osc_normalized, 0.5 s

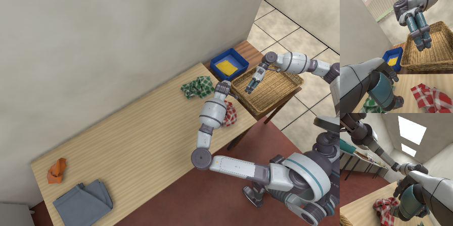R 654 -85 190, -15 55 -82, -22 79 57, 27, tips 21 34 153, 30 81 154, 6 82 154. L 752 66 154, 1 0 -100, -57 82 0, 47, tips 21 -24 153, 30 -92 155, 6 -92 154. Base. Camera 285 792 1500, 38 -21 -90, -56 -83 -4

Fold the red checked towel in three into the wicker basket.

[0.000, 0.000, 0.000, 0.000, 0.000, 0.000, 0.55, 0.000, 0.000, 0.000, 0.000, 0.000, 0.000, 0.000, 0.000, 0.000, -0.001, -0.002, -0.003, 0.000, 0.000, 0.000, 0.20, 0.000, 0.000, 0.000, 0.000, 0.000, 0.000, 0.000, 0.000, 0.000, -0.030, 0.042, 0.003]
